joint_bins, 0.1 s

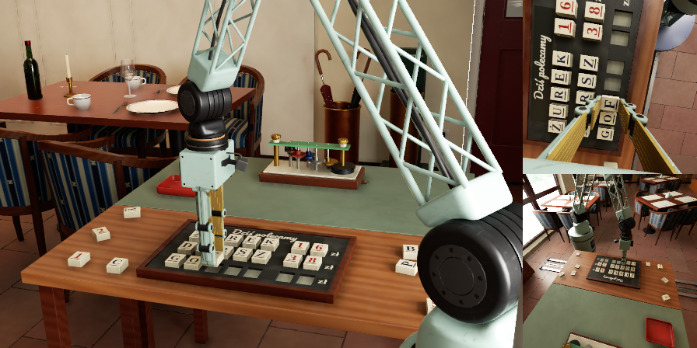R joints 32 33 119 0 28 -33, 582 -351 64, 0 0 -100, -1 100 0, 43. Torso joints 11. Base. Camera 79 854 690, 29 -90 -33, -95 -30 -2

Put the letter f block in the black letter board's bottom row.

128 128 128 128 127 128 49 128 128 128 128
